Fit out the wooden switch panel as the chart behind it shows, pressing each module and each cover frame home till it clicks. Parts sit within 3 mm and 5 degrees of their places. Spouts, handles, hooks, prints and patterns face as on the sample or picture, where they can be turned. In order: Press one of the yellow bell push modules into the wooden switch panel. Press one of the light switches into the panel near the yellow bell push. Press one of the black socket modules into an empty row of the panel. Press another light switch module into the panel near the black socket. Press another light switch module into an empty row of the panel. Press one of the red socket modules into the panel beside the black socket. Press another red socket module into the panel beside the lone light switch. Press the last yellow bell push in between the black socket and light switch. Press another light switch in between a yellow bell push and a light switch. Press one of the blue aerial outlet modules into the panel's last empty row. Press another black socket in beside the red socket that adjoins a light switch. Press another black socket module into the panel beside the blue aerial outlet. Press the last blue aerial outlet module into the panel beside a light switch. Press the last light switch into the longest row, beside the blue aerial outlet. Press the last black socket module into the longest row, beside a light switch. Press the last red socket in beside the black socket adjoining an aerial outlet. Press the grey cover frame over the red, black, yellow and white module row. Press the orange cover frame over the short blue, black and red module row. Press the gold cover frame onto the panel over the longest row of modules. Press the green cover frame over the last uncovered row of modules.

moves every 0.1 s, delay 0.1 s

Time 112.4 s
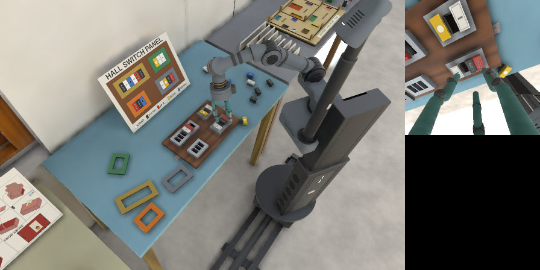C556 R531795476519596479530515594064e572714504

R542500511500465499500
R541502511500465499500
R540504511500466499500
R536511511500469499500
R530516509501474499500
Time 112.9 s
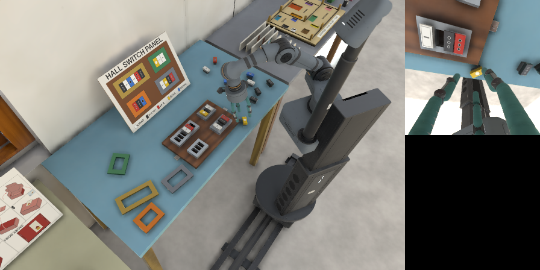C556 R553796483528596495466515593064e586710502

R518515506501484499500e512506495
R507510502500493499500
R502506501
R500503500
R500502500
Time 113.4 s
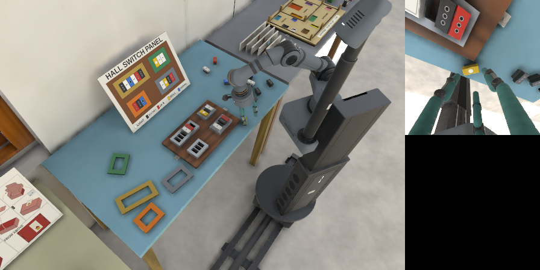C556 R560802485529596502447515584064e591712500

hold
hold
R501502500
R502505500
R501509500
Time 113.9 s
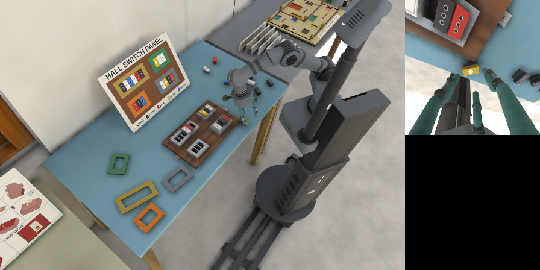C556 R560803485529596502448515584064e591712500

R500511500
R500509500
R500506500500500500476
hold
R500501500
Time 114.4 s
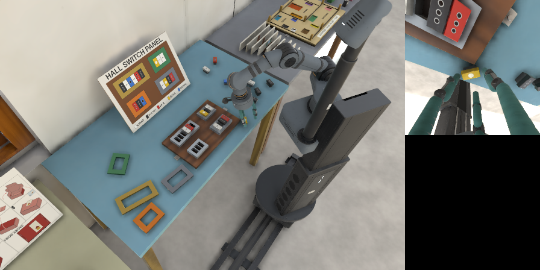C556 R561808485530596502448515584063e590714500

R500501500
hold
hold
hold
hold
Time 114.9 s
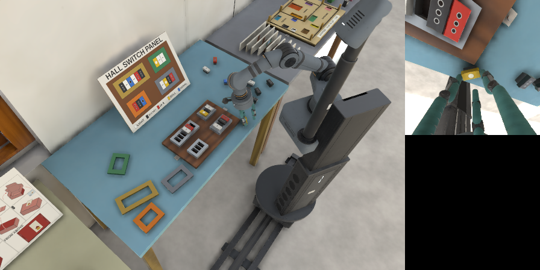C556 R560808485529596502448515584051e590714500

R499494500500499500500
R495484499500496500500
R484471497500489500500
R472462494500481500500
R461468492501474500500
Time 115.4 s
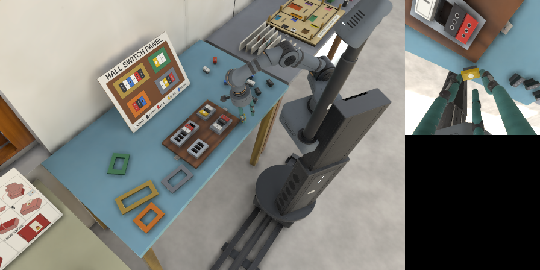C556 R554796484528596506435515574051e586711498

R455480491501470500500
R453492491501468500500e464518478
R453498491501468500500e467523477
R459505492501472501500e472520479
R468509493500478501500e481518485
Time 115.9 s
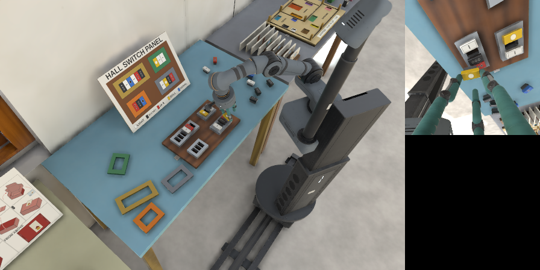C556 R530791479522595521405515529051e568719487

R481510497500487502500e491512492
R492508500500495502500e499507498
R498505501
R500503500
R499502499
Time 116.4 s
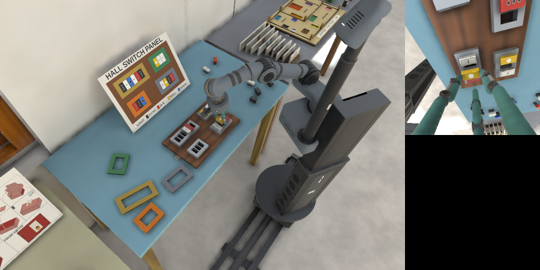C556 R525795478517596524402514517051e566722485

hold
R500501500
hold
hold
hold
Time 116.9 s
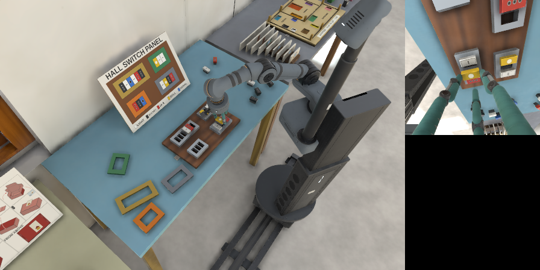C556 R525795478517596524402514517051e565723485

R501504501
R502507501499500500500
R501508501
R500507501
R500506500
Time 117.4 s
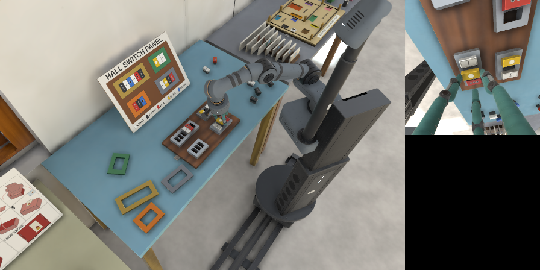C556 R525798478518596523402514517051e566724485

R500505499
R500504500
hold
hold
hold
R501505501
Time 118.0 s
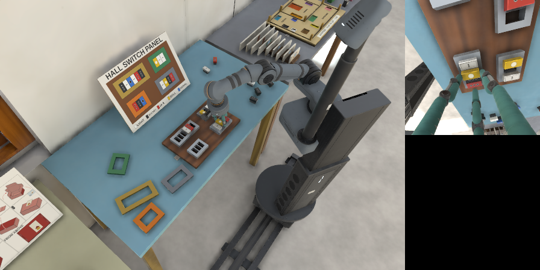C556 R525800478517596523402514517051e566725486

R501511501501500499500
R501513501
R502513502
R502514502
R502514502501501498500
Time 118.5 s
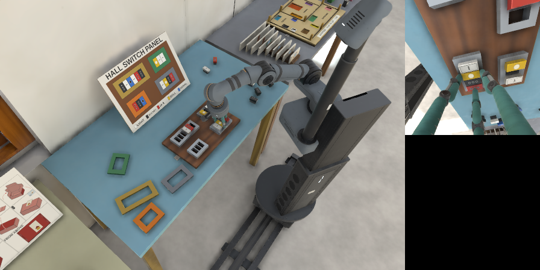C556 R525803478517596523402513517051e566727485

R503516503
R503517503
R502513502
R502507502501500498507
R501503501
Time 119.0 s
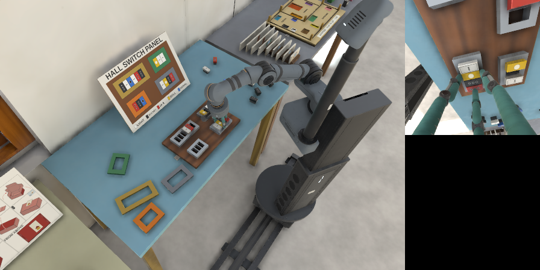C556 R525803478517596523402513517051e566727485

R501499501500500499510
hold
hold
hold
hold
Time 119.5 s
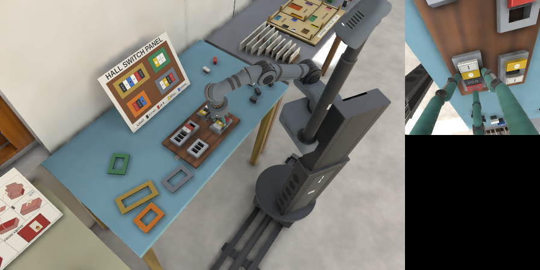C556 R525803478518596523402514517061e566727486

hold
hold
R501493502500500500503
R504486506
R511481518
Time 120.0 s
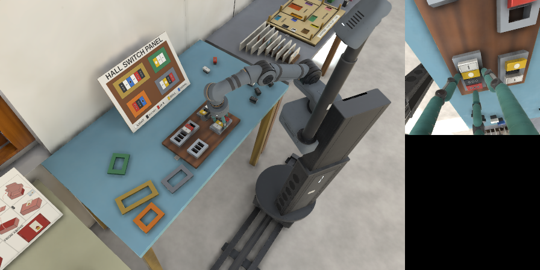C556 R526801479518596523402514517063e567725486

R518481530500499500500
R524488541e528490526
R528496547500499499500e531495529
R530500549500499499500e531494528
R529500549500498499500e534492527
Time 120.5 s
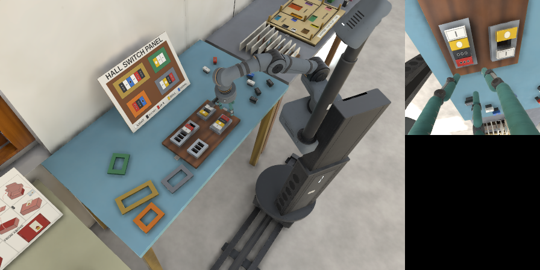C556 R536795496517596523402514516064e579720497

R529500548e533493525
R530500550500499499500e532494524
R529500549500499499500e531493522
R529500549e529493521
R529500549500499499500e529501519
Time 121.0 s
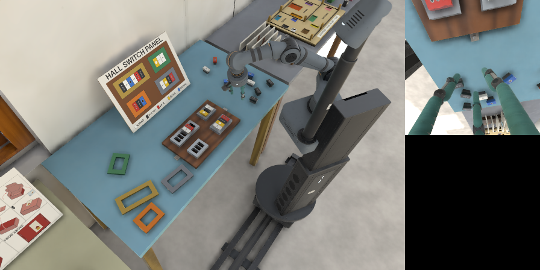C556 R551795523517596523402514513064e597716511

R529500549500498500500e531512515
R530503549e530520513
R530506547500499500500e524525513
R525512542e518529512
R519517533e513528509
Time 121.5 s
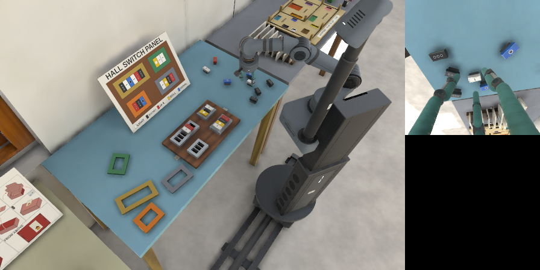C556 R567796550516596524402514510064e612722520

R512514519501500499500e507520504
R505508508e502512501
R501505502
R500503501
R500502500
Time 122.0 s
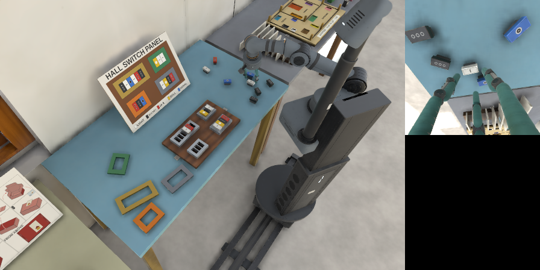C556 R573802559517596524402515510064e616732522

hold
hold
hold
R501502500
R502505500e502507498
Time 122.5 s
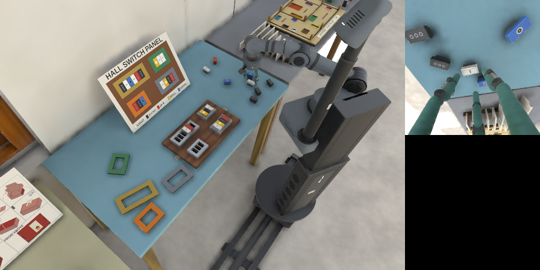C556 R573803559517596524402515510064e616732522

R501508500e502510498
R501510500e502511498
R500509500500499501500e502510497
R500507500500499500475e500507499
R500504500500500500500e500504500
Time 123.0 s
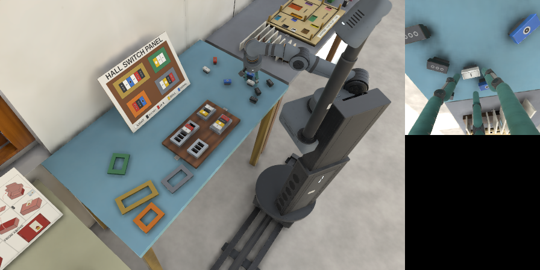C556 R574807559516596524401514509064e617737521

hold
hold
hold
hold
hold
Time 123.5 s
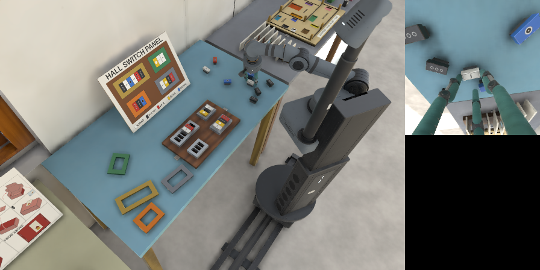C556 R574808559516596524402515509051e617738521

R496492497
R490482491
R477476480
R466475471500501500500
R459483464500502499500
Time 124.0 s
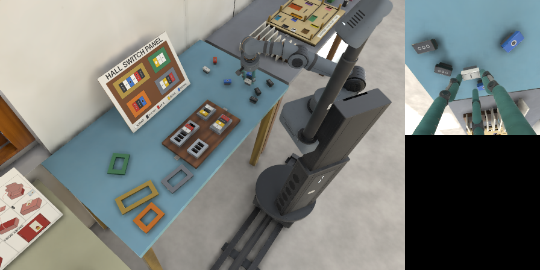C556 R567800553516596524401514509051e613733521

R455491461e460497493
R454495460500501500500
R454495460500501501500
R455495459
R454495459501501501500
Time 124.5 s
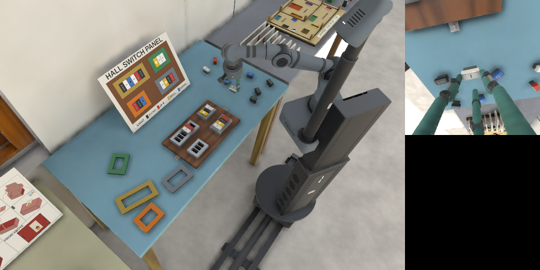C556 R543795532518596523402515513051e591729517

R454495459
R455495460500500501500e455502476
R455495459500500501500
R456496461500501501500
R461500465
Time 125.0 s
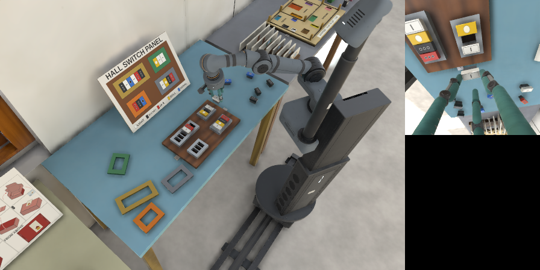C556 R519792511519596523402515515051e565728505

R469505472
R482507484
R492506494
R498505500500500501500
hold
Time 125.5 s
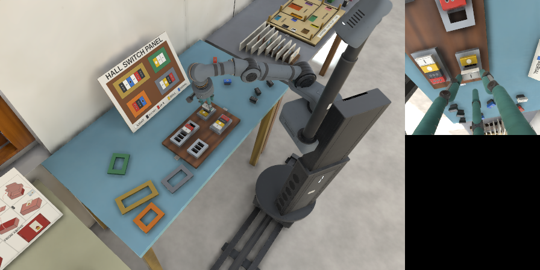C556 R508795500518596523402515516051e552731494

R500502499
R500501499
hold
hold
hold
R500504501
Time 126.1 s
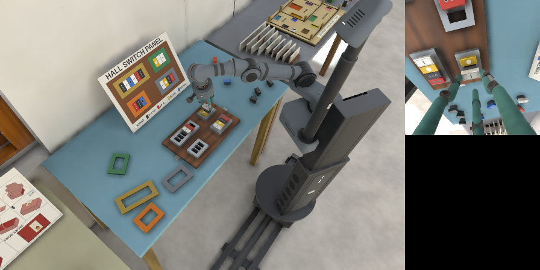C556 R507795500518596523402514516051e552731494

R501507501
R501508501
R500507501
R500506500e498508500
R500505499
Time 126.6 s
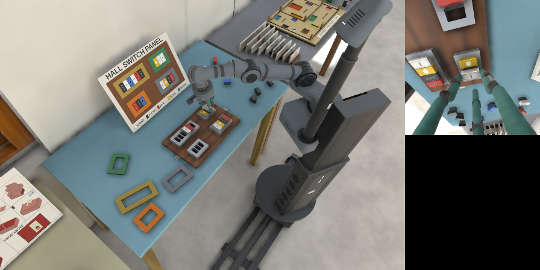C556 R508799501518596523402515516051e552733495

R500503500
hold
hold
hold
R500506500
R501511500
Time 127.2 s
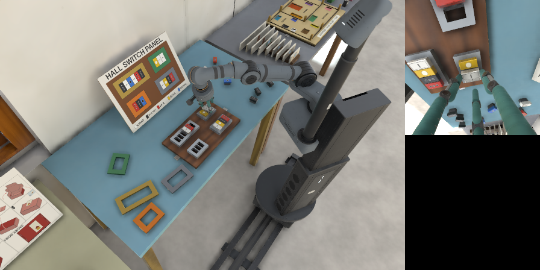C556 R508800501518596523402514516051e552735495

R501514501
R501515502501500499500
R501516502501501498500
R501518502
R502517502
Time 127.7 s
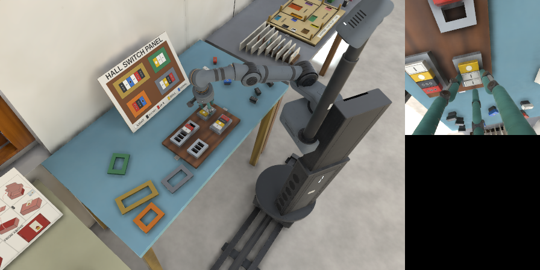C556 R508803500517596523402514516051e552738495

R502518502501500498500
R501513502501500498500
R501507501500500498507
R500502501
R500499500500500499510
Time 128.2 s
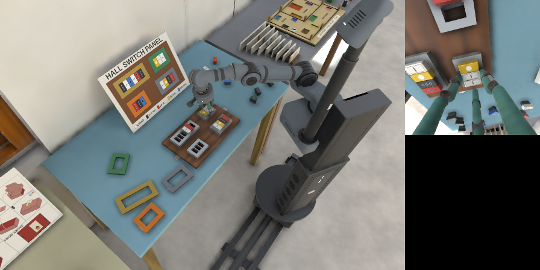C556 R508804500517596523402514516051e552738495

hold
hold
hold
hold
hold
hold
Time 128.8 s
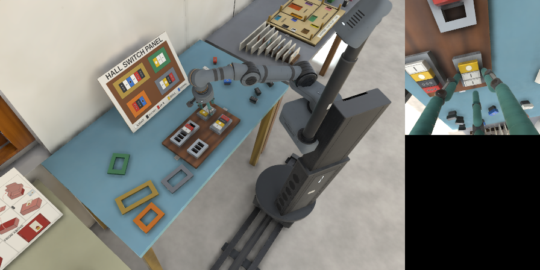C556 R508803500518596523402514516061e552737495

R501493502500500500503
R503486506500498500500
R509481519500494500500
R515480531500490500500
R521487543499487500500e526498529
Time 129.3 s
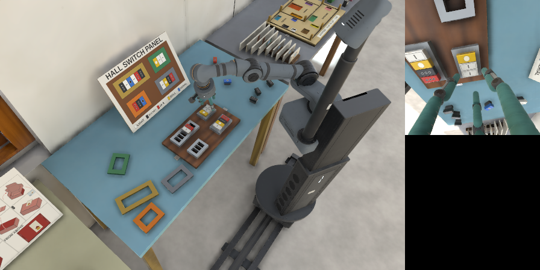C556 R510797506516595525401514510064e555734497

R523496549499484499500e531509532
R524500552500483499500
R524500551500483500500
R525501550500483500500
R525501551500483499500e534502527
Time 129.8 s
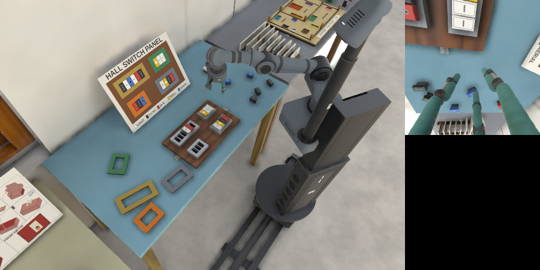C556 R522795533507596528403514479064e572737513

R524503552500484499500
R523506550500484499500e533500524
R521512542500486500500e531502519
R517515533500488500500
R510514520500493500500e514508509
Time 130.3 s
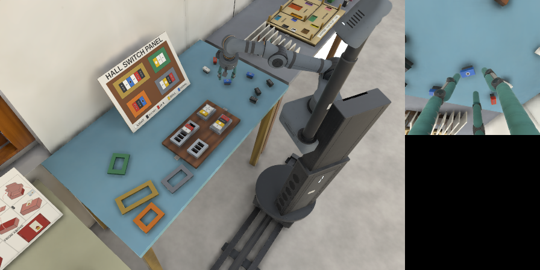C556 R536800560499596529415514450064e593740528

R503509508500497500500e507503503
R500505502
R500503500
hold
hold
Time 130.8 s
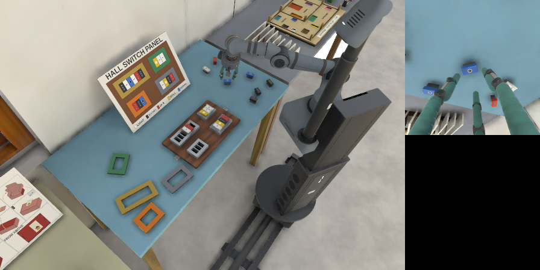C556 R536802562498596529416514448064e595741529

hold
R501502500
R502505500500501500500
R502509500
R501512500
R500510500
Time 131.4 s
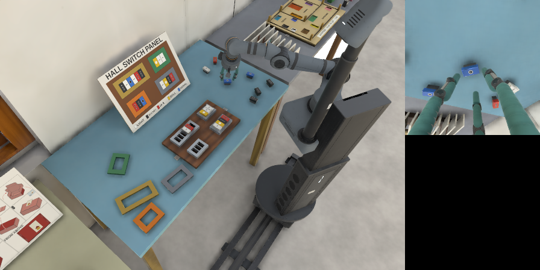C556 R537805562499596529416515449064e595743529

R500506500500500500475e498511500
R500503500
R499502500
R500501500
hold
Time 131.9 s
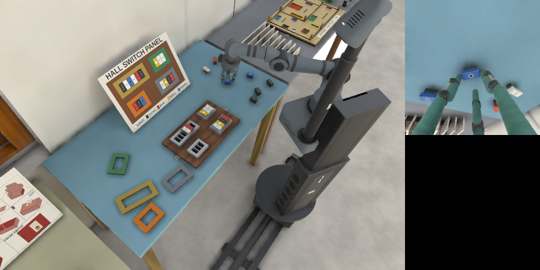C556 R537808562499596529415514449052e595747529

hold
R499493498
R498482494500501500500
R493468479500504500500
R488460463500507500500
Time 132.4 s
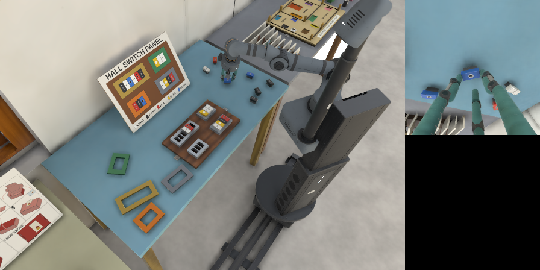C556 R536803560499596529415514450051e594741527

R483468450500509499500
R481483444500510499500
R480494442501510499500e473490470
R480499441500510500500
R481500441500511500500
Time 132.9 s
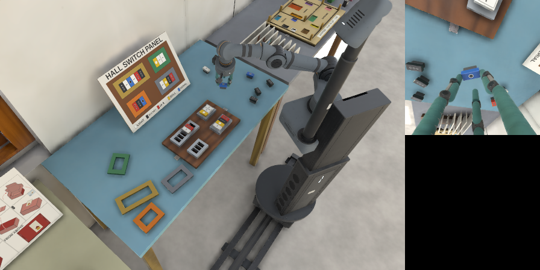C556 R528791534504596529408515464051e583731515

R481500441500511500500
R480500440500510501500
R481500441500510501500
R481500440500510501500
R480500440500510501500e470502460
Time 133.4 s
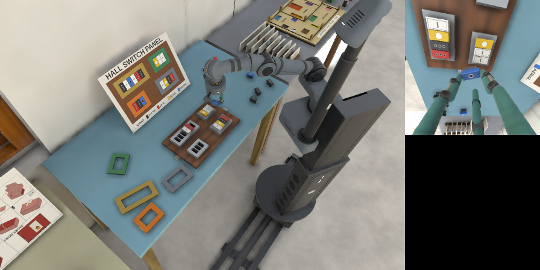C556 R518791502510596528403515483051e567727497

R480500440500510501500
R481500440500510501500
R481501440500510501500
R481502441500510501500
R484505451500508501500
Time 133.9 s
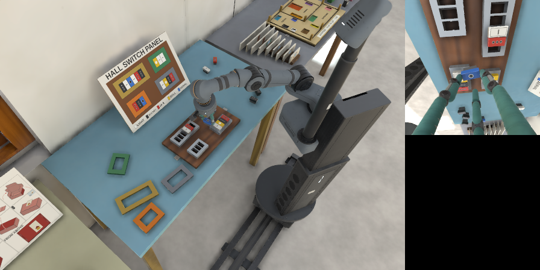C556 R508791470515596525401515503051e551727474

R487508462500506501500
R489509469500505501500
R491508475500504501500
R493506481500502501500
R496504490500501501500
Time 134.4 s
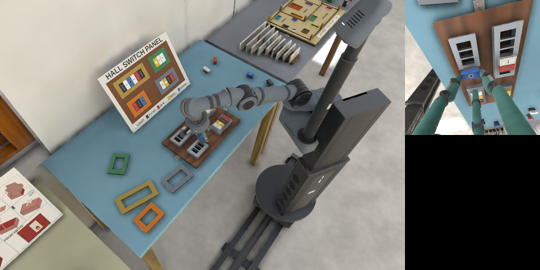C556 R501796448518596523402515516051e542734450

R498503498
hold
R500501501
hold
R500500499
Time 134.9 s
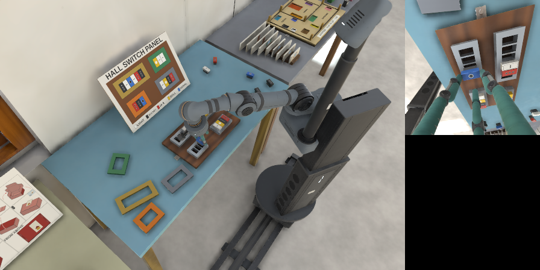C556 R500797447517596523402514517051e542736449

hold
hold
R499504501
R499507501
R499508500499501500500
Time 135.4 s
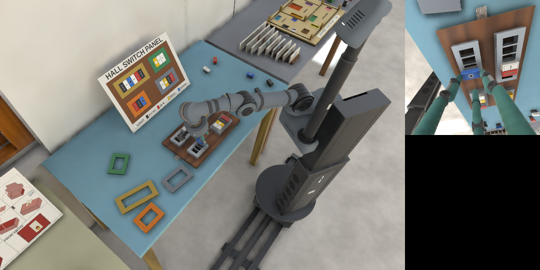C556 R500798447518596523402514517051e542737449

R500507500
hold
hold
hold
hold
